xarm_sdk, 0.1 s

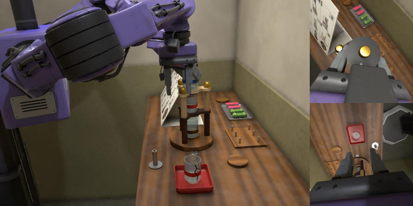R 423 -260 312, 0 0 -100, -96 28 0, 42. L 565 -21 276, 63 32 -71, 45 -89 0, 61. Camera 173 -906 541, 25 90 -36, 95 -29 -7
right.set_servo_cartesian([423.2, -260.1, 312.0, 180.0, 0.1, -106.1])
right.set_gripper_position(383)
left.set_servo_cartesian([565.3, -20.8, 275.7, -179.7, -45.1, 26.5])
left.set_gripper_position(551)

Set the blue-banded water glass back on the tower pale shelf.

right.set_servo_cartesian([423.0, -260.2, 312.3, 180.0, 0.1, -106.1])
left.set_servo_cartesian([565.5, -21.0, 275.5, -179.8, -45.2, 26.5])
left.set_gripper_position(723)
